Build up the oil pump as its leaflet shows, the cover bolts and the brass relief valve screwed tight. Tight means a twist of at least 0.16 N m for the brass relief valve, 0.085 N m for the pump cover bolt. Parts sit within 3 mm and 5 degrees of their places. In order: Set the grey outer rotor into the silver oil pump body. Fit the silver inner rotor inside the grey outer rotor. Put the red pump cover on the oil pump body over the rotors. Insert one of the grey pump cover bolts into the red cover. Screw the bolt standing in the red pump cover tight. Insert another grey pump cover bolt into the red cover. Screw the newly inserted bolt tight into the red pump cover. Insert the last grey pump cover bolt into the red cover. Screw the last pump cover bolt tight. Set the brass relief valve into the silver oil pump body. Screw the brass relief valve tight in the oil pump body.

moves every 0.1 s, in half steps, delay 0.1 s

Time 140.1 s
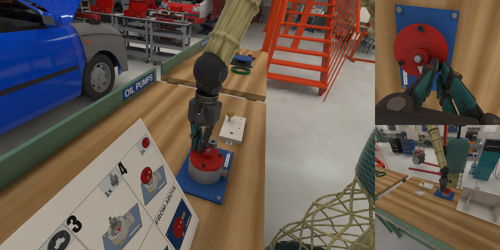C533 R517594375500600500427500568009e568435413

R506498495501550498500
hold
hold
R497498503500448500510e496514549
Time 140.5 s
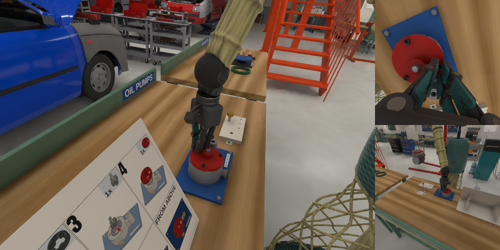C533 R517594375500600500444500583009e569433408

R494498507500400500507
R489500509500382500500
R488502507500380500500
R487500500500380500500e490552597
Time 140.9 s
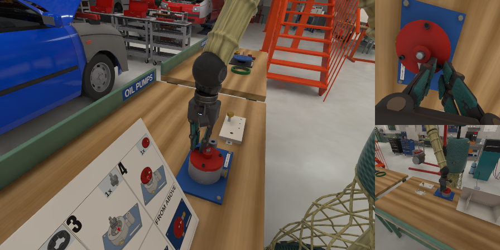C533 R515594376500600500401500516016e567441427

R487498496499382502500e490556589
R488500497499386502500e490554574
R491500495500388500500
R492500491500390500500
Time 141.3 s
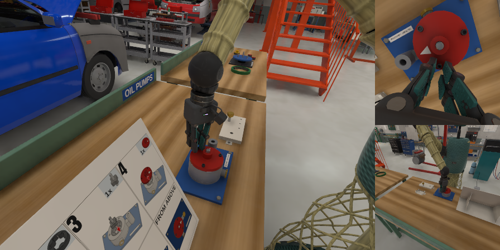C533 R513594376500600500424500435016e565453444

R493500488500392500500
R495500488498392499500e492546541
R497500489498392499500e494546540
R501500490500392500500e495542532
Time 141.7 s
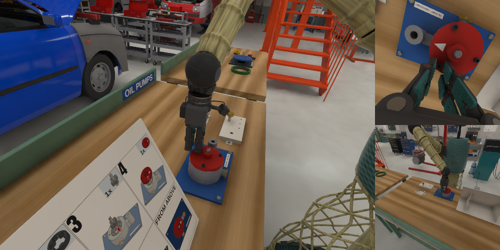C533 R511594373500600500496500400016e563462452

R503500488500394500500e495536525
R503498488500410500490e496528522
R502500494500448500500
R501500498500498500500
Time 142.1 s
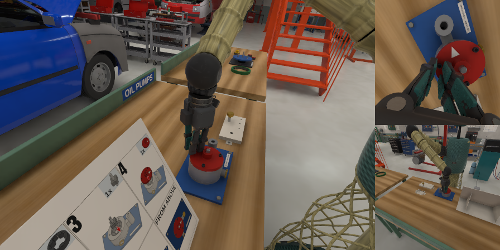C533 R512594371500600500555500417009e562468456

R499502504500556500500
R497502510500594500500e505472483
R499502510500606500500e506468479
R501502511500608500500e508462473
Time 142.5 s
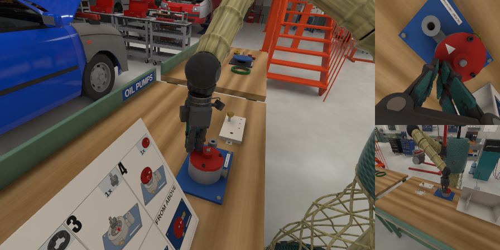C533 R511594373500600500500500400009e563463453

R505502510502608501500e506458464
R505502510502608501500e506456460
R508502509502610499500e507452454
R508502507501612498497e508450444
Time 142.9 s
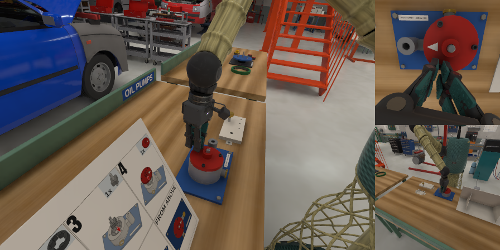C533 R513594375500600499427500432008e565454445

R511502505502612499497e508448438
R512502501502612499497e506448429
R513502500502614499497e507448419
R514502496502618499500e508450409
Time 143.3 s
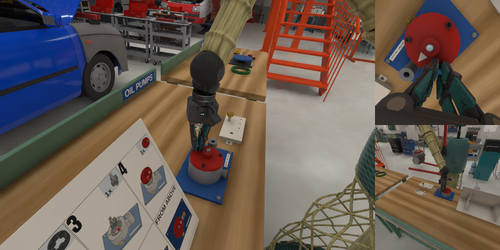C533 R515594376500600499401500510008e567443431

R512502493502618499500
R511502491501618498500
R509502492501592498500
R504502495501544498500
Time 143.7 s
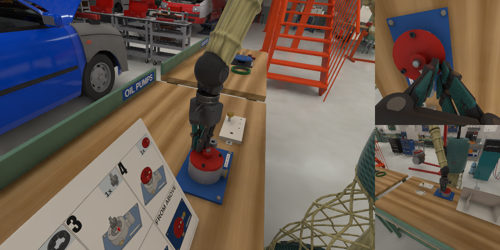C533 R517594375500600500440500580008e569434412

hold
hold
R498502501500448500508
R494502507502398501500
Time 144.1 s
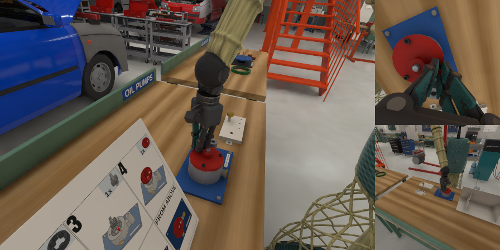C533 R517594375500600500433500574010e569435414

R489502507500380500500
R488500507500380500500e488552605
R487500500500382500500
R488500499500382500500
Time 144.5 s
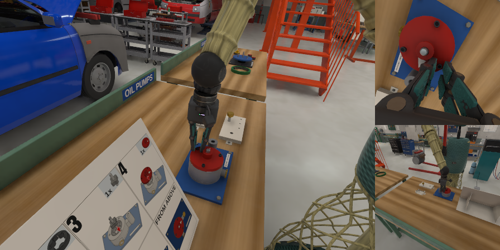C533 R515594376500600500400500494016e566445434

R487500494500384500500
R490500493500386500500e492554562
R492500491498390499500
R492500491498392501500
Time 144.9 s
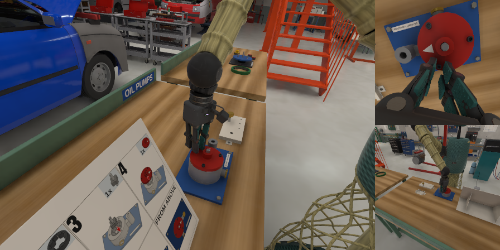C533 R512594375501600500440500420016e564457447

R495500490499392502500
R500500487500392500500e493540531
R500498487500394500500e493542531
R503500488500394500500e494538527
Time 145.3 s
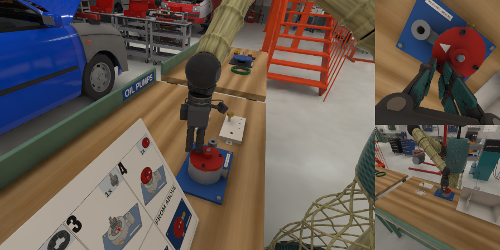C533 R512594372500600500516500401016e563465454

R505500491500408500490
R502500494500448500500
R501500498498500499500
R499502504498556499500
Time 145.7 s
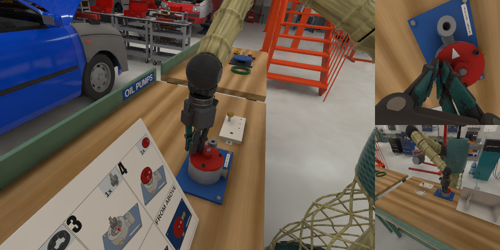C533 R512594371500600500552500415008e562468457

R498502508500594500500e503474482
R499502510502608501497e504468478
R501502511502608501497e506462473
R503502509500608500497e506460466
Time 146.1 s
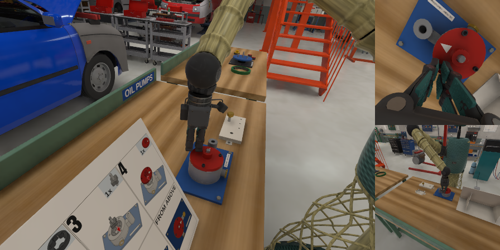C533 R512594374500600500480500402008e563462452

R505502510501608498500e507456462
R508502509501610498500e507454456
R510502507502612499500e507452448
R512502503502612499500e506450437
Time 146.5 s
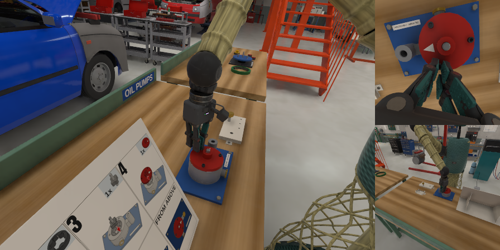C533 R513594376500600499414499449008e565452444

R512502501502612499500e506448429
R513502500502614499500e505448420
R514502496502618499500e506450410
R512502493501618498500e508454404
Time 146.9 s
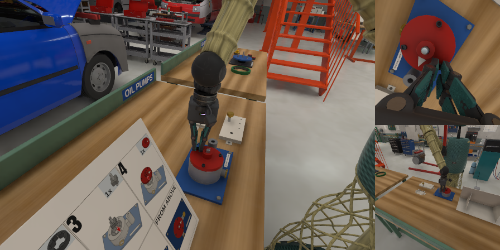C533 R516594376499600499405500532008e567441428

R511502491501618498500e507460398
R509502492501592498500e505472420
R504502495502544499500e501488461
hold
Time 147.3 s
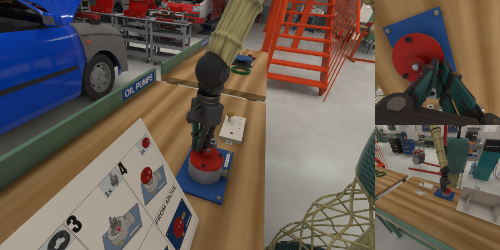C533 R517594375499600500444499583008e569434412

hold
hold
R498502501501448498508
R494502505501398498500
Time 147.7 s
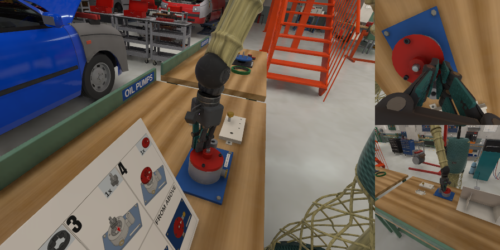C533 R517594375500600501433499574008e568436415

R490502505498380499500
R486500506498380499500
R487498502500384500500
R488500499500386500500
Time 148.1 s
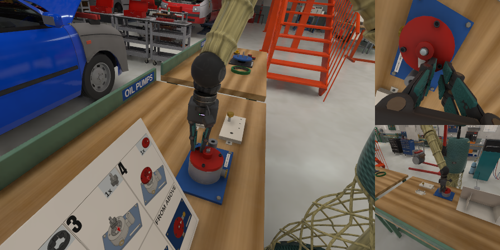C533 R515594376500600500400500495016e566446435

R489500495499386502500e492554571
R490500493499388502500
R492500493500390500500
R495500490500392500500e491548543
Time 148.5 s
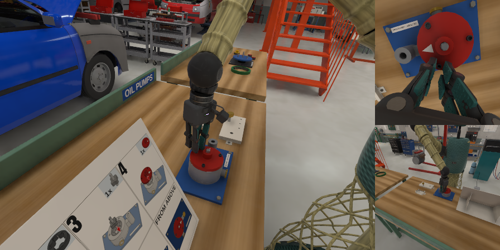C533 R512594375500600500438500422016e564456448

R495500488500392500500e492546539
R497500489500392500500e493542531
R499500489498394499500e494538527
R501500488498394499500e495534524
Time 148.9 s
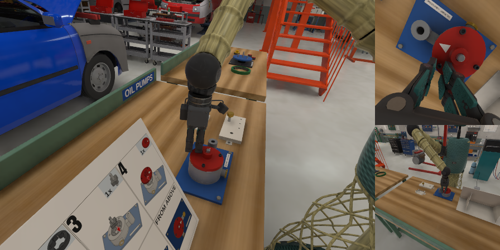C533 R512594373500600500514500401016e562466455

R503500488500406500490e496528520
R504500493500444500500
R502500499500492500485
R499500504500550500500
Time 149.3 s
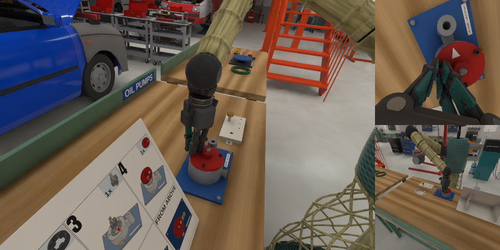C533 R512594371500600500554500416008e562469457

R498500508500592500500e505474485
R499500510500606500500e506470481
R501500511500608500500e505464475
R503500509502608501500e505460468
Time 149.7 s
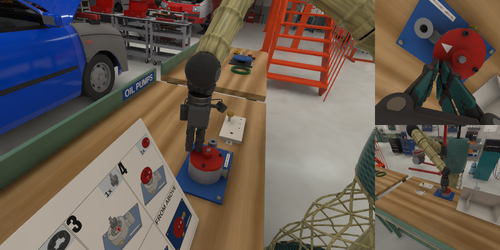C533 R512594374500600499483499402008e563463454

R506500508502606499500
R508500509501606498500
R508500507501608498500e507454454
R512500503502606499500e506454445
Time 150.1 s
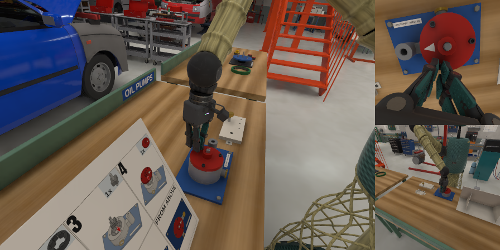C533 R513594376500600499417499445008e565453445

R512500501502606499500e506452439
R513502500501606498500e506452431
R511502497501606498500e506454425
R512502493501606498500e505456420
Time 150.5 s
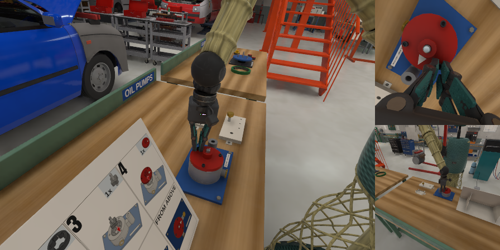C533 R515594376499600499402500521008e567443431

R511502493501600498500e505462420
R509502492501576498500e504474437
R504500493501556498500e502484452
R504502493501546498500e502488459
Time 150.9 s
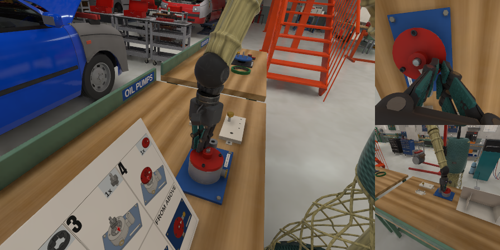C533 R517594375499600500432500573008e568436417

R504502493501544498500e501490461
R504502493501546498500e501490463
R502502492500540500500e500490466
R502502494500522500500e499496481
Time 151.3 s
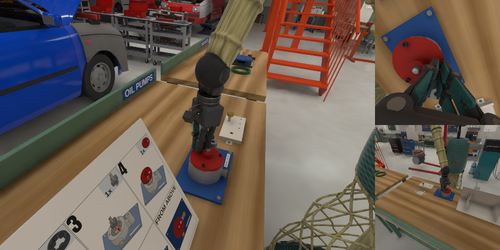C533 R518594374499600500459500591008e569434409

hold
hold
R500500500500500500500
hold
hold
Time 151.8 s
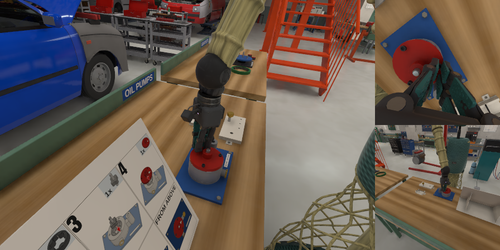C533 R518594374499600500462499593008e569433408

hold
hold
R501500498500500500510
R501500498500500500508
hold
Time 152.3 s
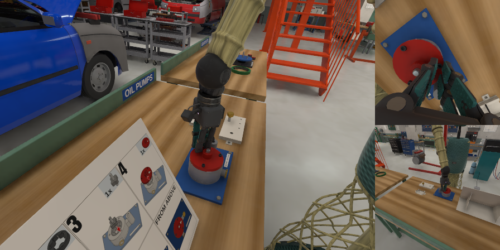C533 R518594374499600500462499593017e569433408

R501500498
hold
hold
R500488500
R500470500
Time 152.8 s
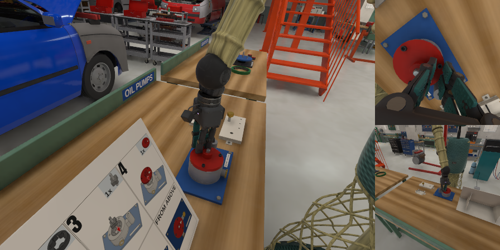C533 R518594374499600500462499593016e569433408

R509452513499488498530
R524442538501470498500
R536452567500452500500
R547478587500436500500
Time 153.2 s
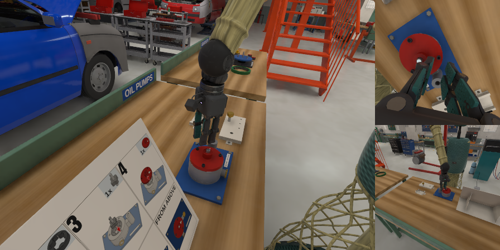C533 R521584380500600500449500586045e579427422

R552500599500428500500e548514633
R553510601500426500500
R555512602501426498500
R556510600502426499500
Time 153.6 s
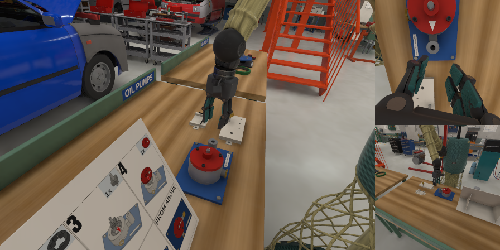C533 R532583401499600499412500547046e591431451

R555510598502426501500
R556512600502426501500e581542620
R555512602502426499500
R555514602501426498500
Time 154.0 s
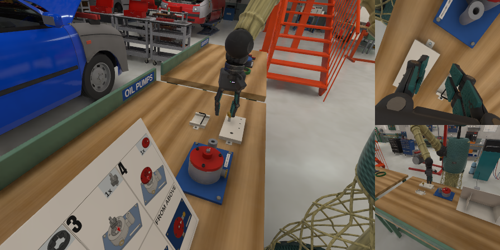C533 R544586422499600499400499492046e608440477

R549516589501434498500
R541522573502446501500
R528526548502464501500e535532537
R511526520502484499500e501520517
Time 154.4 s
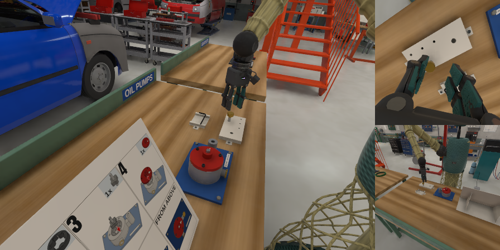C533 R554590440499600499414499449046e624449493

R501520504502496499500
hold
hold
hold
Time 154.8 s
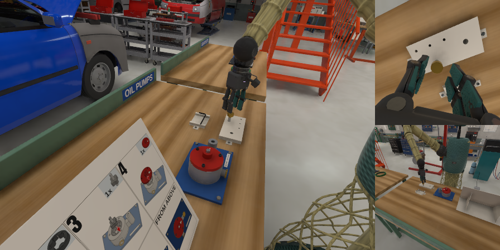C533 R554593442500600500416500446046e622450493

hold
R498510501500500500493
R499520502
R499526502
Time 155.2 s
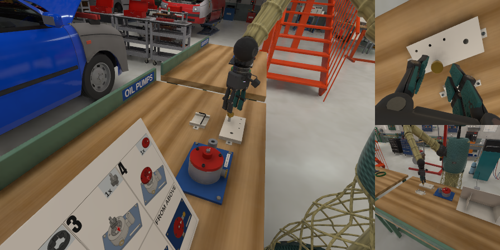C533 R554595442500600500416500446040e620451493

R500528500
R500522500
R501514498
R501506498
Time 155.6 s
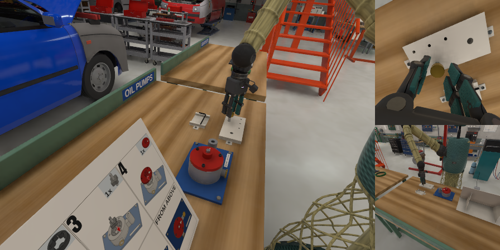C533 R554600442500600500416500446039e616453492

hold
hold
R500498500502500501477
hold
